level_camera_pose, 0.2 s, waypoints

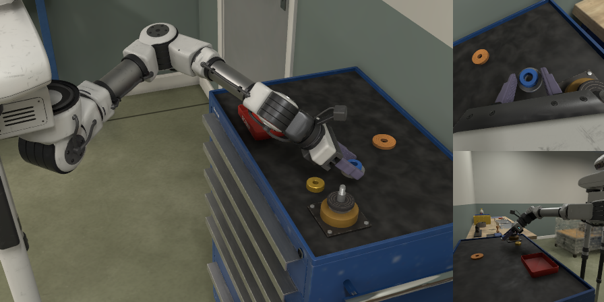R 272 776 1033, 76 64 6, 8 0 -100, 50. Base. Camera 831, 0 58 81, 100 0 0
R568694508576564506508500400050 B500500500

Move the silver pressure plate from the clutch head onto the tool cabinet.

R570703512576564508511500401040
